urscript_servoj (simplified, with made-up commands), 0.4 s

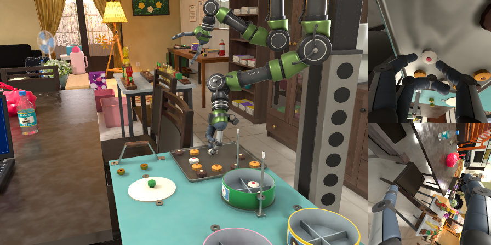R joints 12 -12 135 0 -109 0, 475 -305 1146, 79 -17 -59, 58 -12 80, 126, tips 0 -75 146, 12 74 147, -12 74 147. L joints -17 -10 83 -37 -86 -46, 396 208 828, 24 1 -97, -26 96 -6, 9, tips 0 21 145, 12 -32 147, -12 22 98. Torso joints 816. Base. Camera 515 1289 1288, -2 -95 -31, -100 3 -3
right: servoj([0.2107, -0.2173, 2.3556, -0.0004, -1.9005, 0.0004])
right: rq_move(0)
right: set_thumb([0.000, -0.075, 0.146])
right: set_index([0.012, 0.074, 0.147])
right: set_middle([-0.012, 0.074, 0.147])
left: servoj([-0.2891, -0.1704, 1.4523, -0.6532, -1.4993, -0.8067])
left: rq_move(237)
left: set_thumb([0.000, 0.021, 0.145])
left: set_index([0.012, -0.032, 0.147])
left: set_middle([-0.012, 0.022, 0.098])
set_torso([0.816])
set_base([0.000, 0.000, 0.0000])

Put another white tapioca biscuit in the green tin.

left: servoj([-0.2946, -0.1635, 1.4321, -0.6525, -1.4894, -0.8014])
left: set_index([0.012, -0.033, 0.147])
set_base([0.000, 0.000, -0.0001])
